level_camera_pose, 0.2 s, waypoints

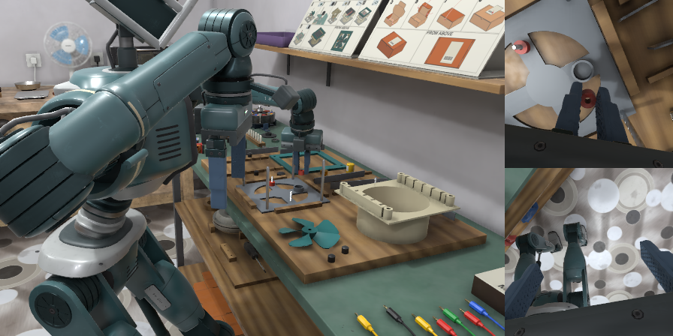R -32 233 606, 0 100 0, -18 0 -98, 110. L 147 429 1235, 5 99 15, 95 0 -31, 17. Base. Camera 1333, 0 33 95, 100 -1 0
R492558401500600500482500402110 L537607559505599515595500469017 B500500500

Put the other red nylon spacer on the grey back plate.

L532609548508599513584500446000
